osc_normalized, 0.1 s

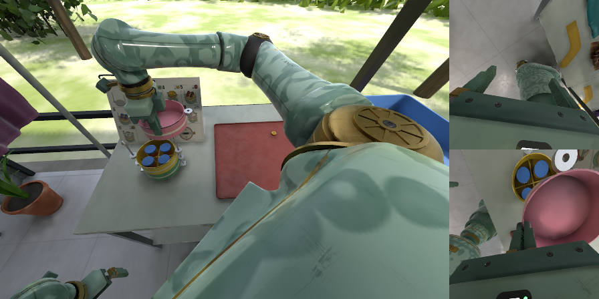R 469 -175 1072, 0 1 -100, 73 -69 -1, 3. L 343 218 769, 0 0 -100, 0 -100 0, 110. Base. Head -50 52. Camera 109 -57 1385, 40 -47 -78, -76 -65 0

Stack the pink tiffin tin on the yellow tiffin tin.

[0.048, 0.106, -0.042, 0.004, -0.003, 0.022, 1.00, 0.000, 0.000, 0.000, 0.000, 0.000, 0.000, -1.00, 0.000, 0.000, 0.000, 0.000, 0.000]
